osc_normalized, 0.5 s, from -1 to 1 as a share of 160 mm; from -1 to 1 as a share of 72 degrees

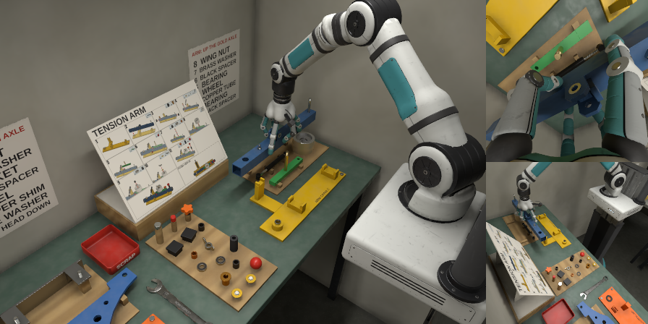R 621 -222 142, 0 0 -100, 100 0 0, 35, tips 0 -25 146, 90 -29 145, 12 23 145, -12 23 145, -89 -29 145. Base. Camera -17 802 953, 49 -62 -61, -78 -63 2

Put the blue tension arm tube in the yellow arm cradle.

[-0.630, 0.215, 0.003, 0.000, 0.000, 0.000, 0.74, 0.000, 0.000, 0.000, 0.000, 0.000, 0.000, 0.007, -0.004, 0.004, -0.008, -0.004, 0.004, 0.000, 0.000, 0.000, 0.000, 0.000, 0.000]
